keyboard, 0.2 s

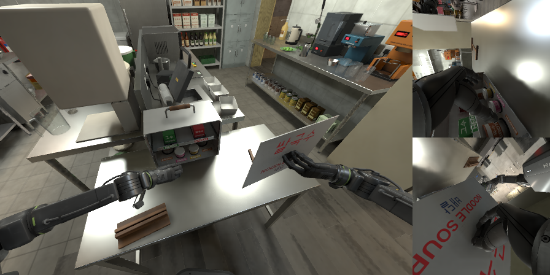R 305 410 329, -44 -3 90, -90 0 -44, 35, tips 12 20 104, 18 52 104, 2 82 105, -11 56 102, -23 58 92. L -157 551 348, -11 70 70, -99 1 -16, 77, tips 12 5 105, 17 -84 105, 4 -84 105, -10 -85 102, -24 -85 88. Base. Camera 672, 0 70 72, 100 0 0

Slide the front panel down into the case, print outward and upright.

R> x15 L> a17 f1 s17
